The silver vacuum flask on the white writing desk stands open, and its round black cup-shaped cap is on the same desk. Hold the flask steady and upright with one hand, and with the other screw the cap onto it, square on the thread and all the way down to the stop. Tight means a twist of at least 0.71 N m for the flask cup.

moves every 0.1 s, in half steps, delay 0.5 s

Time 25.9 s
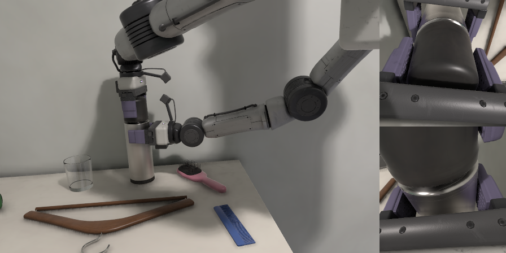C515 R452566489401500514514500599072e575543468 L456551489501600500475500403073e482494412

L500506498500532500500
L500506498500526500500
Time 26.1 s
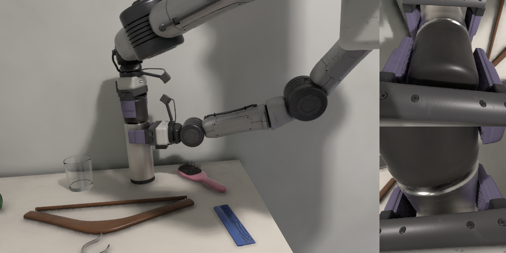C515 R452566489401500515515500599072e575543467 L456551488501600500471500404073e482494412

L500506498502522500500
L502506498500522500500
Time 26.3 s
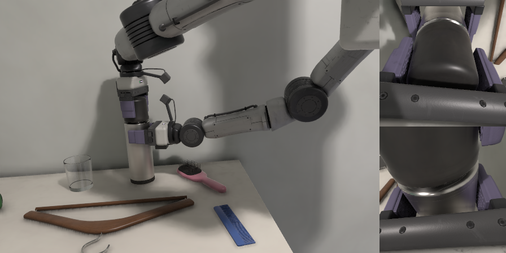C515 R452566489401500516516500599073e575543466 L456551488500600500460500409073e482494412

L502506500500524500500
L500506498500534500500
